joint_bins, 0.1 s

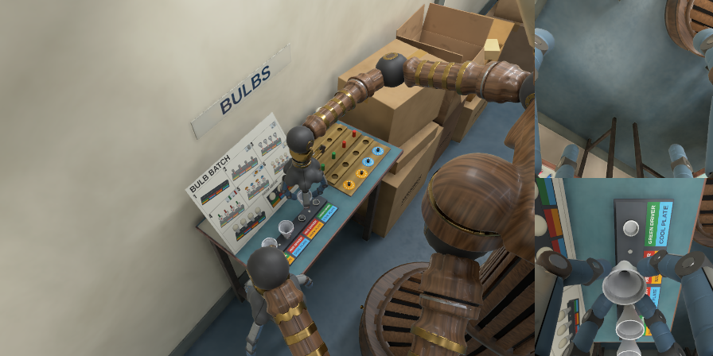R joints 10 73 -92 97 73 -90 -49, 568 139 122, 0 -1 -100, -72 69 0, 48, tips 0 -34 179, 35 0 178, 0 34 179, -33 0 178. L joints -66 -66 102 140 82 -116 112, 318 538 261, 0 0 -100, 0 -100 0, 195, tips 0 110 179, 110 0 179, 0 -110 179, -110 0 179. Torso joints 356. Base. Camera 52 723 1219, 48 -40 -78, -74 -66 -11

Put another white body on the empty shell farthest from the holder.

124 127 127 125 127 130 130 44 128 128 128 128 128 128 128 128 128 128 128 128 128 128 128 128 128 128 128 255 128 128 128 128 128 128 128 128 128 128 128 128 128 128 128 128
